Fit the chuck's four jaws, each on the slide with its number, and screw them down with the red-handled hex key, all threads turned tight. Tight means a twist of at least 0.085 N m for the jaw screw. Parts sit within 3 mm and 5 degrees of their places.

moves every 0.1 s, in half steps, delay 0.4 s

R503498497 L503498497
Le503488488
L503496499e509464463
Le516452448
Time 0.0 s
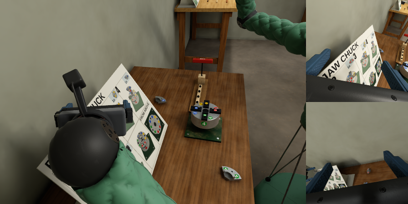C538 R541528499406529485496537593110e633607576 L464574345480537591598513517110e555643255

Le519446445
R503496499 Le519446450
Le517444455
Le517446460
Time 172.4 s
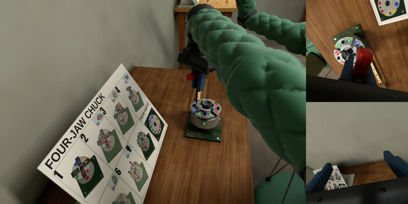C538 R541528499406529485496537593110e634607576 L530603397500600499435500576015e549544272

L507494488500388500500e523456508
L507494488502388501500e526454511
L507494488499388502500e526454511
L508496486500390500500e527454514
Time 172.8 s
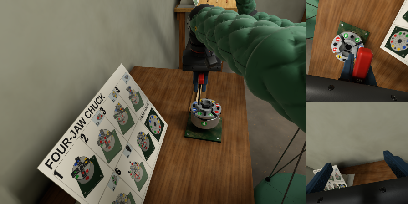C538 R541528499406529485497537593110e634607576 L531603394500600499400500493015e556531271

L507496488502390501500e530450515
L508496486502390501500e532450518
L508496486500390500500e532450522
L506496485500388500500e536446528
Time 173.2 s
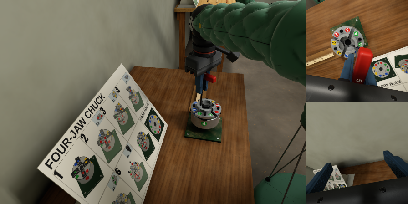C538 R541528499406529485497537593110e634607576 L533602392500600499438499422015e563520272

L507496488499390502500e539446532
L507496488499388502500e540444534
L507496488500394500500e534454532
L506494487502404501500e513480514
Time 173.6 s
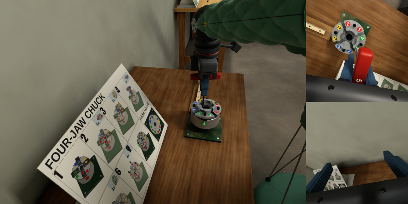C538 R541528499406529485497537593110e634607576 L534602389500600500514500401015e572508275

L505496489502418501500e509488510
L504498491500434500500e511484520
L505496493500452500500e512480527
L503496497499474502500e503490519
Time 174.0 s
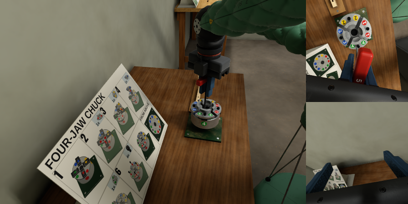C538 R541528499406529485497537593110e634607576 L535602387500600500580500440015e581498279

hold
hold
hold
L503512499501506498500
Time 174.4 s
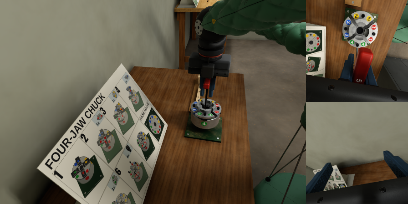C538 R541528499406530485497537593110e634607576 L535602386500600500596500471015e584495281

L504524500501510498500
L504520500
L503510499
L503504499502500501500
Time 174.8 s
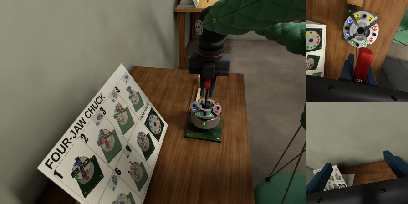C538 R541528499406529485497537593110e634607576 L535603386500600500596500472015e584495282

L503504499
L501504498
L501504498
hold
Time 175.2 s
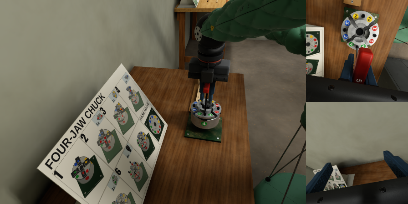C538 R541528499406529485496537593110e634607576 L535607386500600500595500469015e582496282

L503500497
hold
hold
L501498498500550500500e471528492
